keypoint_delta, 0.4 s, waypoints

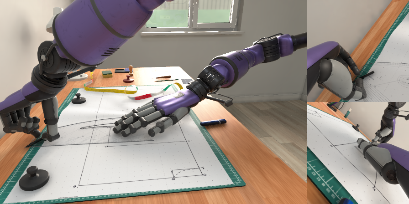R 23 472 760, -31 94 -11, -85 -33 -41, 52, tips 97 182 130, 47 251 169, 8 268 178, -31 254 170, -69 211 154. L -387 388 662, -4 100 2, 94 5 -34, 2, tips 29 -62 196, 31 -104 198, 11 -76 130, -17 -71 116, -38 -68 104. Camera 1160, 0 36 93, 100 1 0

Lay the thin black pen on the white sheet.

R500504500500499501500500501t500500500i500500500m500500500r501500500l499504494 L500506499496499503504500500t500493500i502509500m500500500r500500500l500500500
